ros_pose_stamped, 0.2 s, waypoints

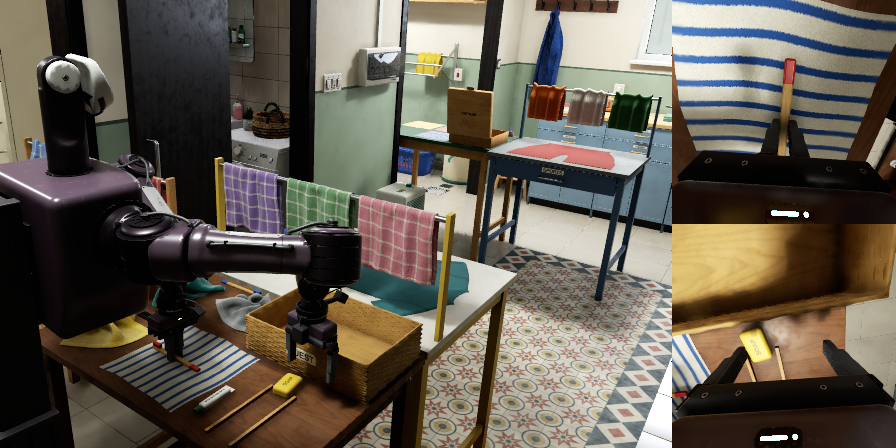R 417 -269 83, 0 0 -100, 0 -100 0, 110. L 283 62 25, -1 0 -100, -100 -8 1, 12. Base. Camera -416 -1057 839, 71 62 -34, 67 -75 3
right_pose: {position: {x: 0.4168, y: -0.2692, z: 0.0832}, orientation: {x: -1.000, y: 0.000, z: 0.001, w: 0.001}}
right_gripper: {position: 0.1100}
left_pose: {position: {x: 0.2830, y: 0.0620, z: 0.0252}, orientation: {x: 0.735, y: -0.678, z: -0.003, w: 0.001}}
left_gripper: {position: 0.0122}
base: {forward: 0.0000, left: 0.0000, turn_left: 0.000}

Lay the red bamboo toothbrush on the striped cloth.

right_pose: {position: {x: 0.4167, y: -0.2692, z: 0.0830}, orientation: {x: -1.000, y: 0.000, z: 0.001, w: 0.000}}
left_pose: {position: {x: 0.2814, y: 0.0603, z: 0.0238}, orientation: {x: 0.736, y: -0.677, z: -0.002, w: 0.001}}
left_gripper: {position: 0.0095}
base: {forward: 0.0000, left: 0.0001, turn_left: 0.001}
